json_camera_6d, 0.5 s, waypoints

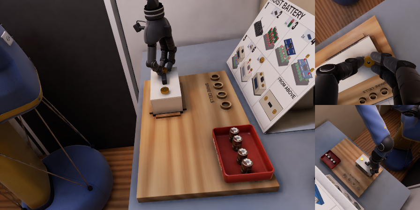R 18 -133 770, 14 76 64, 54 -60 59, 13, tips 0 -19 175, 15 15 177, -15 18 177. Base. Camera 515, -15 -76 -64
{"arm": {"position": [0.018, -0.133, 0.770], "rotation": [-0.829, -0.260, 0.496, 0.541, -0.600, 0.589], "gripper": 0.013, "thumb": [0.000, -0.019, 0.175], "index": [0.015, 0.015, 0.177], "middle": [-0.015, 0.018, 0.177]}, "base": [0.000, 0.000, 0.000]}

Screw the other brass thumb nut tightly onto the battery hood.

{"arm": {"position": [0.017, -0.134, 0.772], "rotation": [-0.208, -0.607, 0.768, 0.968, -0.241, 0.071], "gripper": 0.013, "thumb": [0.000, -0.020, 0.175], "index": [0.015, 0.016, 0.177], "middle": [-0.015, 0.019, 0.177]}, "base": [0.000, 0.000, 0.000]}
